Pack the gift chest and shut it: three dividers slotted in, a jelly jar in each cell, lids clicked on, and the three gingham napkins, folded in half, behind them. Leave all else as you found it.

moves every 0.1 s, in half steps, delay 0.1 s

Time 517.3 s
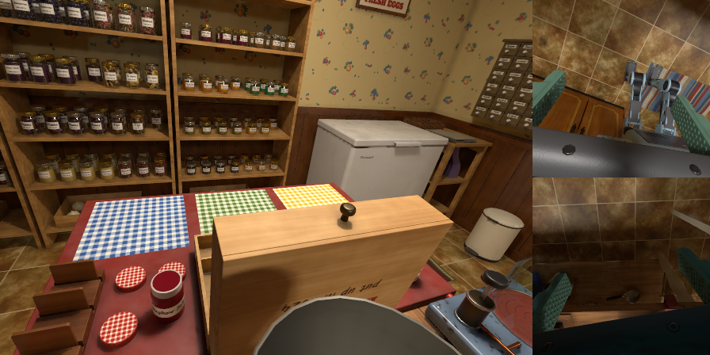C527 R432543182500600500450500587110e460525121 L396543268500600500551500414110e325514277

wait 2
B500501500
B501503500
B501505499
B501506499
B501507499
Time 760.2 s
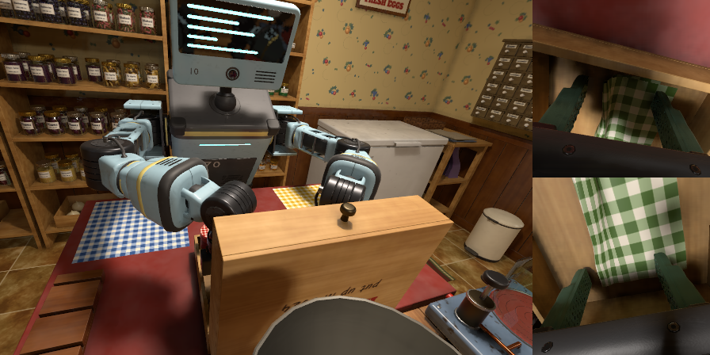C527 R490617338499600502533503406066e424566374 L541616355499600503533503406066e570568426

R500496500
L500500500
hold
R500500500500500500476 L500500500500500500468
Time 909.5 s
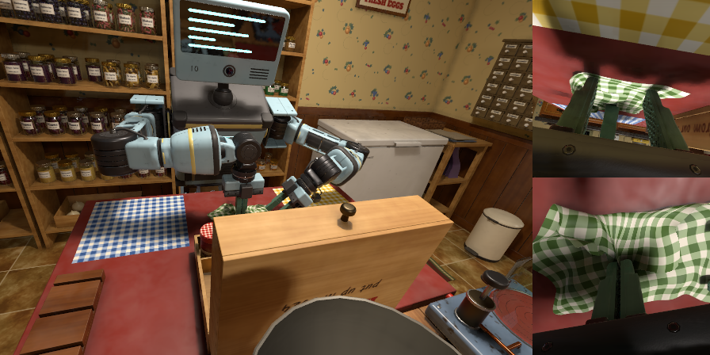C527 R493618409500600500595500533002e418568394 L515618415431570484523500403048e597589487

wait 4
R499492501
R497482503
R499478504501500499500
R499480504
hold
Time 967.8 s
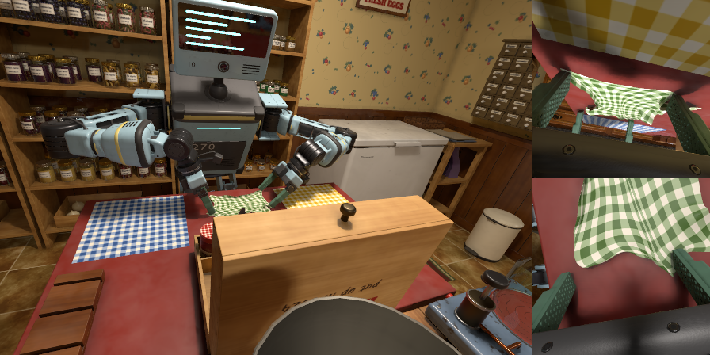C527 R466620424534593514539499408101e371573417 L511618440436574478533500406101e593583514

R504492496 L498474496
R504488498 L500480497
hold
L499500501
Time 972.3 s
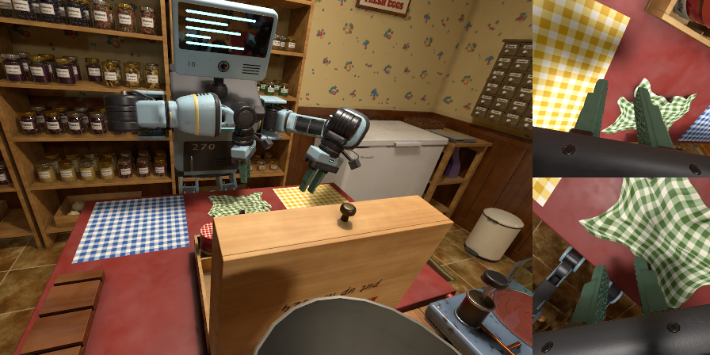C527 R494605442511599503475505403028e414551419 L540595416468594490418467453028e582569491

R517514511499508504500 L508498486490534490500
R517514511499508504500 L501500487493534490500
R516512509499510504500 L497500489494534489500
R515512511499508504500 L494500489495534487500
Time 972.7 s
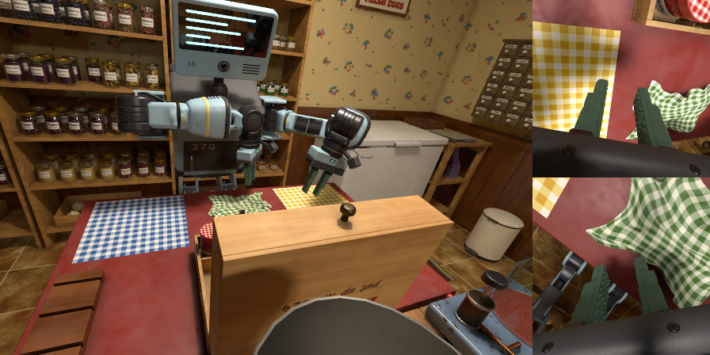C527 R498608444508600502469504405028e420552421 L542595413473596491406471479028e579568488

R516512512499508504500 L494500489497534489500
R517512511499508504500 L494500489495534490500
R517514511499508504500 L495502487494534489500
R516514509499508504500 L495500487494534489500
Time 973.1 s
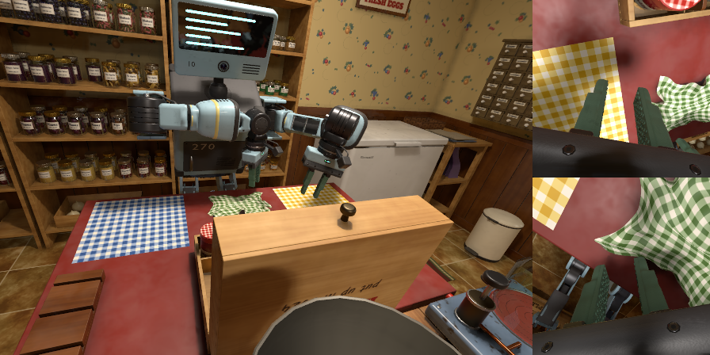C527 R502611447504600500462502407028e428552424 L541595410480598495402480509028e575566482

R514512508499508504500 L495500490495530490500
R513510509500506503500 L495500490497526492500
R510508507500504503500 L498500493497518494500
R507504504500504503500 L500500497498510496500e496508496
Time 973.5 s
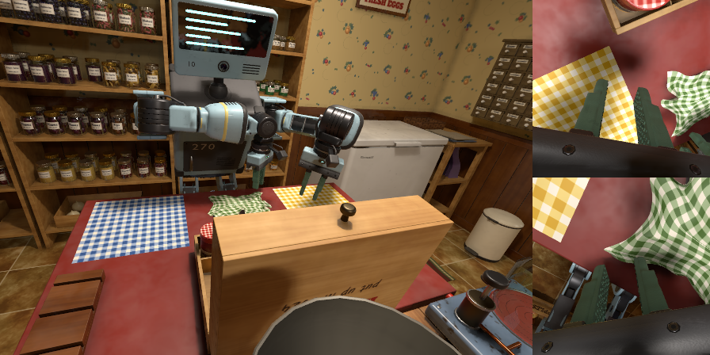C527 R505613448501600500458500409028e431553425 L540595408485599496405487529028e572565480

R503502503
hold
hold
hold
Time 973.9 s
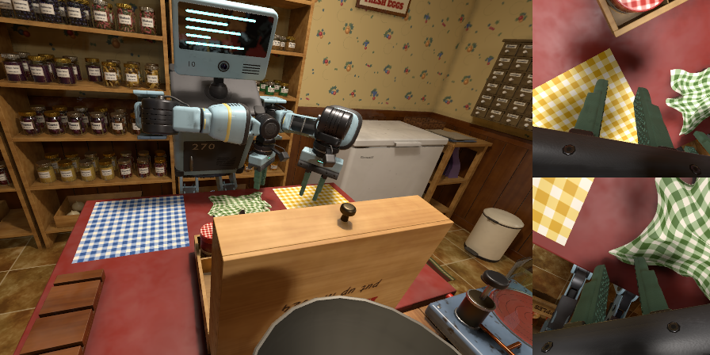C527 R506614449500600500456500410028e433553426 L540595407486599496407489534028e572566479

R504510498499514501500
R508520497496528502500
R510524495496532502500
R507520495496530502500
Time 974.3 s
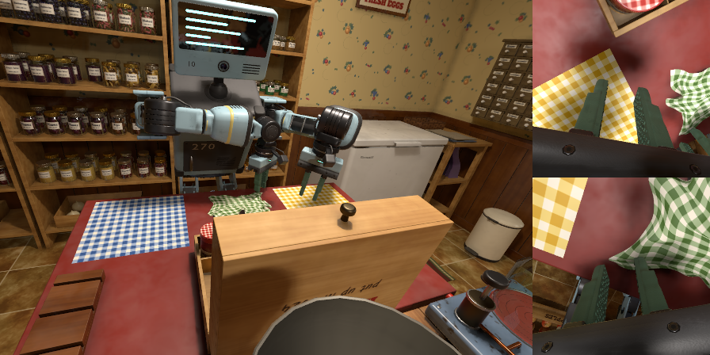C527 R507617448498600498442497419028e435554427 L540595407486599496406489534028e572566479

R503512497497518500500
R501504499500506500500
hold
hold
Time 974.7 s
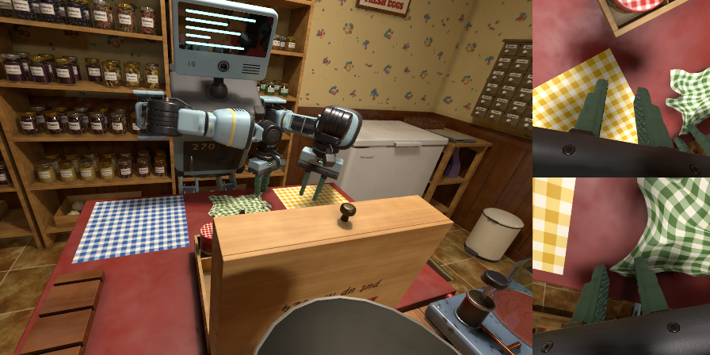C527 R507619448498600497435497424028e436554427 L540595407486599495406489534028e572566479

hold
R500502500
R500504500
R500506500
R500506500
R500506500
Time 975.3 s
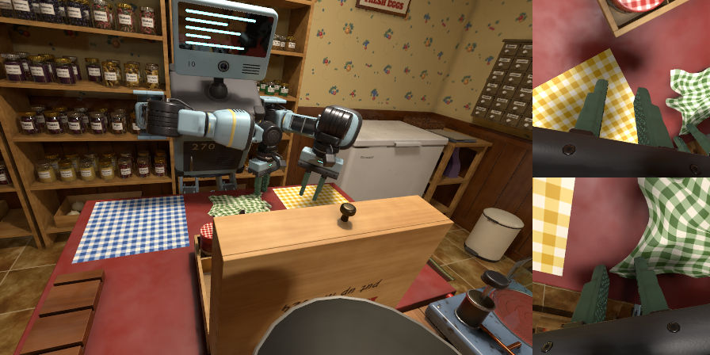C527 R507620448498600497435497424028e436555427 L540595407486599495406489534028e572566479

R500506500
hold
hold
R500504500499500501490
R500504500499500501490
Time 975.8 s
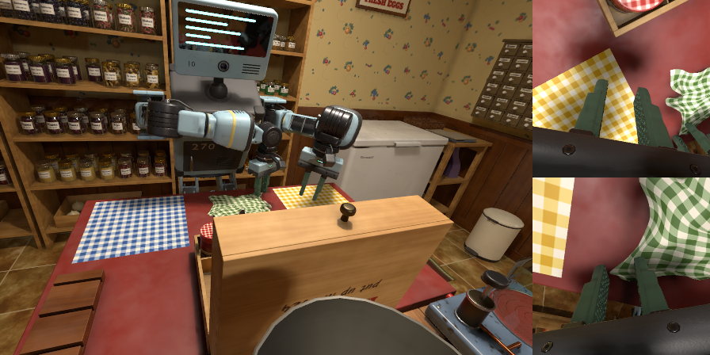C527 R507620448498600497435497424028e436555427 L540595408486599495406489534028e572566479

R499504499499500501490
R497506497500500500491 L499500499
R500506500500500500493
R501506501500500500495
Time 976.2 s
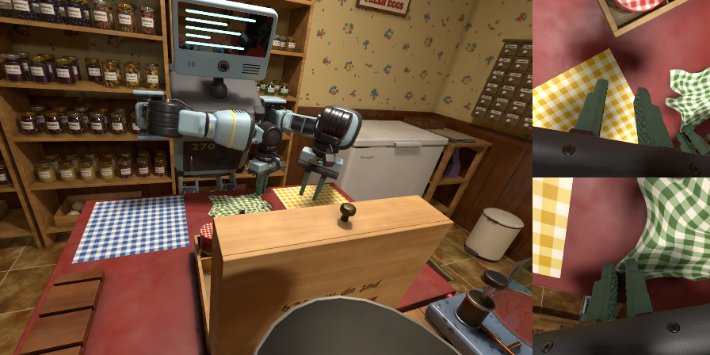C527 R507620448498600497435496424010e436555427 L540595407486599496406489534028e572566479

hold
R501504501
hold
R501506501
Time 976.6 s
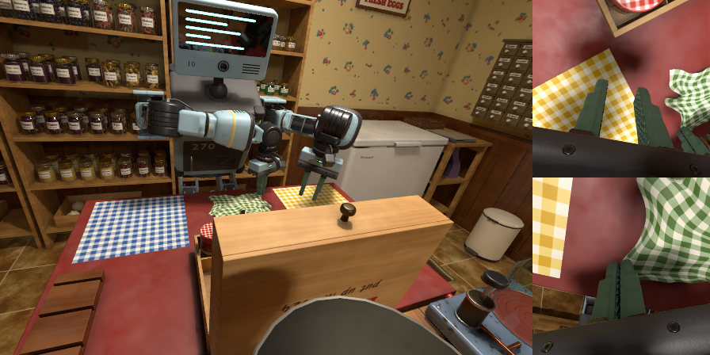C527 R507620448497600496435496424002e436555427 L539595407486599495406489534028e572566479

hold
hold
hold
hold
R501504501
hold
R501506501
hold
hold
hold
hold
R501504501
hold
R501506501
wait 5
R501504501
hold
R501506501
hold
hold
hold
hold
R501504501
hold
R501506501
hold
hold
hold
hold
R501504501
hold
R501506501
hold
hold
hold
hold
R501504501
hold
R501506501
hold
hold
hold
R501504501
hold
hold
R500496500500498497500
R500490500500496494500
R500484500500496494500
R500484500500496494500
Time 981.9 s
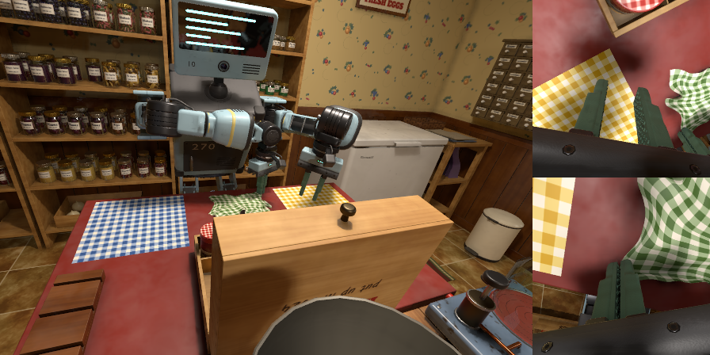C527 R507619448499600496436497423002e435554427 L540595407486599496406489533028e572566479

R500488500498498496500
hold
hold
hold
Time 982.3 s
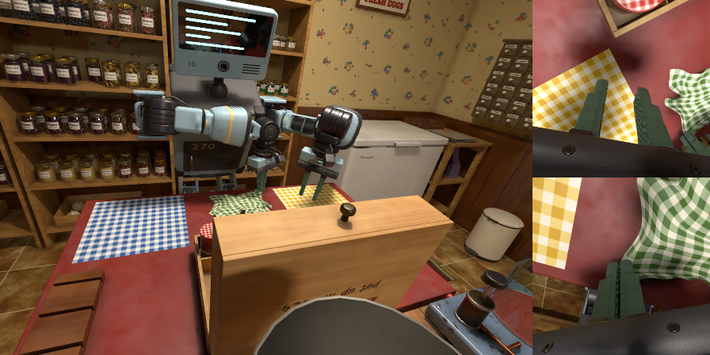C527 R507617448502600496437498422002e434553427 L540595407486599495406489534028e572566479

R500500500497498500500
R499502499492494500500
R499502499487488499500
R499500499482484499500
R499500499477482498500
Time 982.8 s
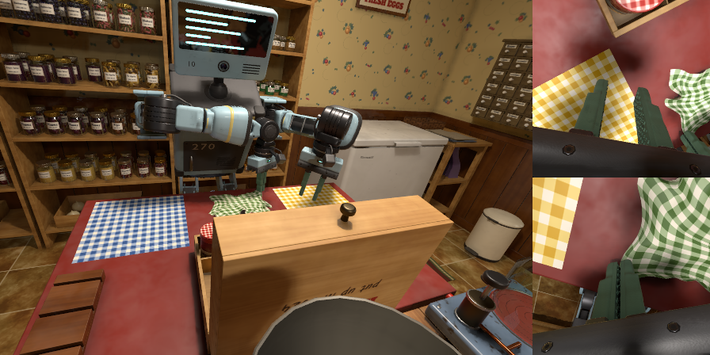C527 R507617447503599488443492419002e435551428 L540595407486599496406489534028e572566479

R500500500474480498500
R500500500474478498500
R499500499474478498500
R499500499474478498500
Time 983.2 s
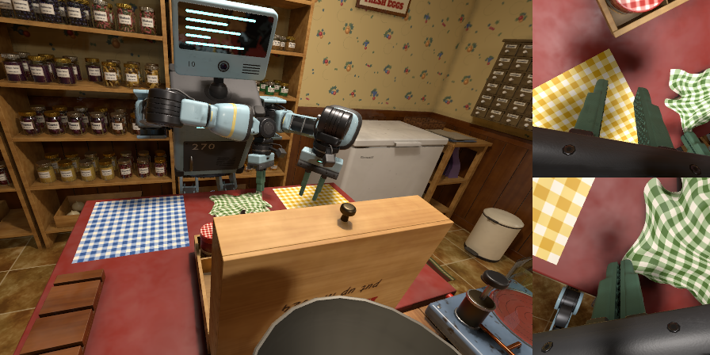C527 R507617447508595470456477413002e436546430 L540595407486599496406489534028e572566479

R500498500476480500500 L499502501
R500498500476482500500 L492506503
R499498499479484499500 L483514503500502497500
R500498500484488499500 L470522505503504494500
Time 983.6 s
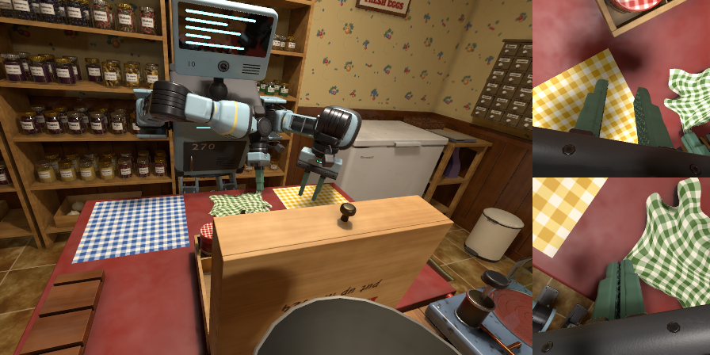C527 R507617447513589456467462413002e438543433 L539595408486599495406489533028e572566479

R500500500490490499500 L459530509503506494500
L452536510501508493500
L448540512502508491500
L445540515504506493500
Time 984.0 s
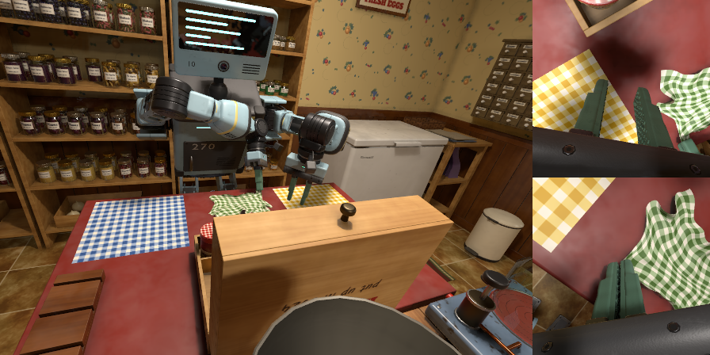C527 R507616447517585450473455414002e439542434 L529603410492600497408494538028e569570476

L445540518504506496500
L451536515504506498500
L458532513504504498500
L468524511503504497500
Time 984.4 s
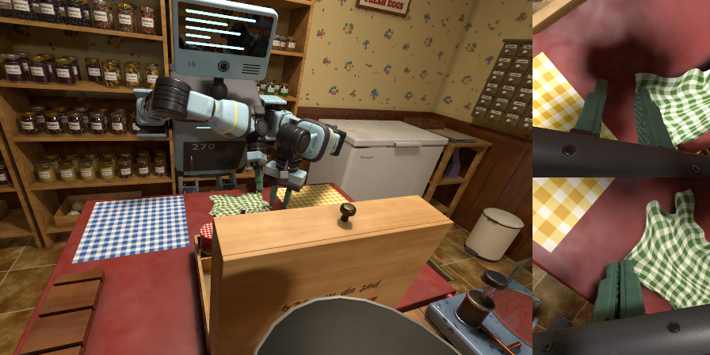C527 R507616447517585450473456414002e439542434 L519610413495600500409495542028e566573474

L479516508
L487508505
hold
hold
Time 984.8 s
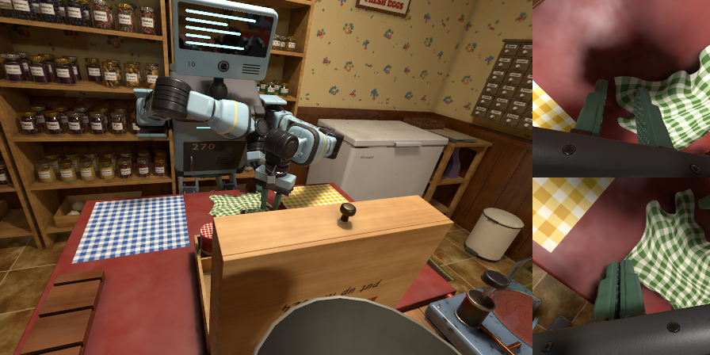C527 R507616447517585450473456414002e439542434 L514614415496600501410496543028e564574473

hold
L500518500501510501500
L499534499501518501500
L499526499500514500500
